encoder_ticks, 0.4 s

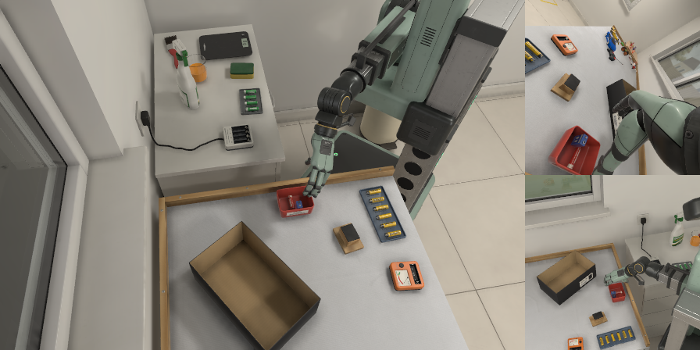R joints -88 88 33 32 15 -47 -55, 36 595 170, 27 26 -93, -64 77 3, 96, tips 15 -12 123, 21 106 124, 4 106 125, -13 107 122. Torso joints 624. Camera -247 1229 1129, 34 -47 -81, -81 -58 0
1043,3054,33,32,2217,1515,1426,96,15,-12,123,21,106,124,4,106,125,-13,107,122,624

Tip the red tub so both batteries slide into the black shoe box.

1019,3013,40,40,2165,1484,1396,96,15,-12,123,21,106,124,4,106,125,-13,107,122,624
